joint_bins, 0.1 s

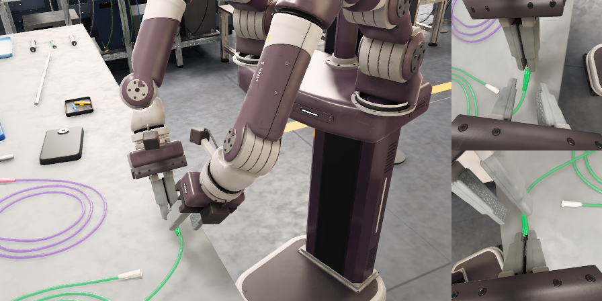R joints -18 45 12 86 58 31 76, 531 68 62, 16 51 -85, 96 -29 0, 8. L joints 7 39 16 91 -122 -42 -165, 534 120 75, 20 -55 -81, -89 24 -38, 34. Torso joints 700. Base. Camera 839 616 570, -54 -66 -53, -76 65 -4

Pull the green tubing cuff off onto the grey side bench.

128 128 128 128 128 128 128 0 126 131 129 126 130 129 127 67 128 128 128 128
